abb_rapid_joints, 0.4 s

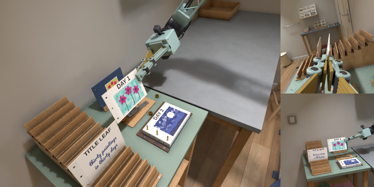R joints 18 65 83 75 86 55, 926 58 188, 12 97 -20, 91 -19 -38, 1. Torso joints 163. Base. Camera 664 544 574, 36 -66 -66, -90 -42 -7
MoveAbsJ [17.6,64.7,82.7,74.8,86.0,54.9], vmax, fine, tool0;
g_MoveTo 0.5;
Set_torso [163.0];
Set_base [0.0,0.0,0.0];

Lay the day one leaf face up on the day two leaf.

MoveAbsJ [19.8,67.5,83.8,69.9,89.9,79.2], vmax, fine, tool0;
g_MoveTo 0.0;
Set_base [-0.1,0.0,0.0];
